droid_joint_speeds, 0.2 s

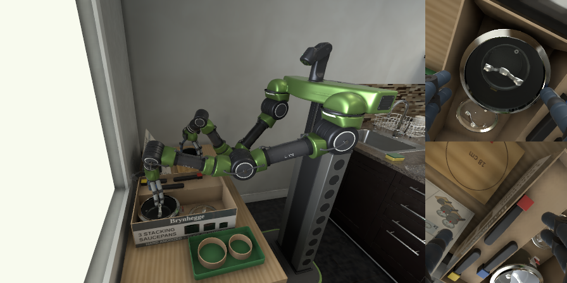R joints -8 34 113 -35 -115 -152, 591 -211 252, 1 -1 -100, -71 70 -1, 110, tips 0 -64 146, 12 63 146, -12 63 147. L joints -10 65 40 31 -87 121, 789 51 199, -2 8 -100, 32 -95 -8, 110, tips 0 64 145, 12 -63 146, -12 -63 147. Torso joints 557. Base. Camera 730 784 768, -24 -88 -40, -97 25 3

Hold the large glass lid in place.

[0.00, 0.00, 0.00, 0.00, 0.00, 0.00, 0.13, 0.000, 0.000, 0.000, 0.000, 0.000, 0.000, 0.000, 0.000, 0.000, 0.01, -0.02, 0.02, 0.13, 0.07, 0.00, 0.13, 0.000, 0.000, 0.000, 0.000, 0.000, 0.000, 0.000, 0.000, 0.000, 0.000, 0.000, 0.000, 0.00]
